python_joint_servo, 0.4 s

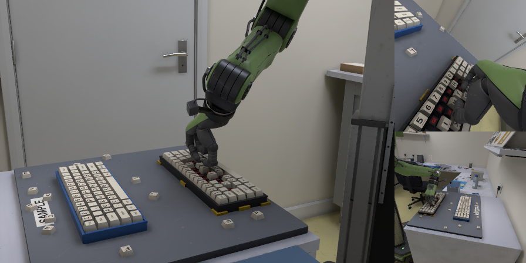R joints -17 26 96 -103 126, 222 -399 38, -5 7 -100, -58 -82 -3, 14, tips 17 27 106, 17 67 108, 7 43 74, -10 40 66. Torso joints 930. Base. Camera 1012 -25 364, -86 -42 -28, -44 90 1
arm.servo_j([-0.301, 0.453, 1.672, -1.803, 2.195])
arm.gripper.move(0.014)
arm.move_thumb(0.017, 0.027, 0.106)
arm.move_index(0.017, 0.067, 0.108)
arm.move_middle(0.007, 0.043, 0.074)
arm.move_ring(-0.010, 0.040, 0.066)
torso.move(0.930)
base.move(0.000, 0.000, 0.000)

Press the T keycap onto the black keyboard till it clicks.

arm.servo_j([-0.394, 0.456, 1.788, -1.659, 2.178])
